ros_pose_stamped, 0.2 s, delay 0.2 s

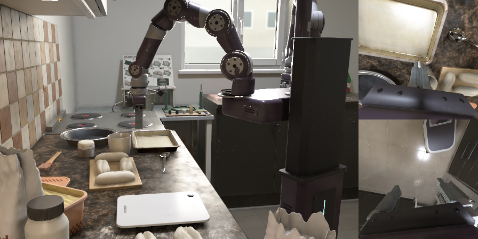R 253 -329 172, 1 -2 -100, -1 100 -2, 94. L 350 441 106, 0 1 -100, -92 38 0, 0. Base. Camera -895 1025 407, 83 -52 -20, -53 -85 0
right_pose: {position: {x: 0.2533, y: -0.3288, z: 0.1720}, orientation: {x: -0.004, y: 1.000, z: -0.008, w: 0.004}}
right_gripper: {position: 0.0938}
left_pose: {position: {x: 0.3495, y: 0.4411, z: 0.1060}, orientation: {x: -0.555, y: 0.832, z: 0.004, w: 0.005}}
left_gripper: {position: 0.0004}
base: {forward: 0.0000, left: 0.0000, turn_left: 0.000}

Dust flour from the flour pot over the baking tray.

right_pose: {position: {x: 0.2532, y: -0.3292, z: 0.1719}, orientation: {x: -0.004, y: 1.000, z: -0.007, w: 0.005}}
left_pose: {position: {x: 0.3503, y: 0.3726, z: 0.1016}, orientation: {x: -0.555, y: 0.832, z: 0.001, w: 0.003}}
left_gripper: {position: 0.0000}
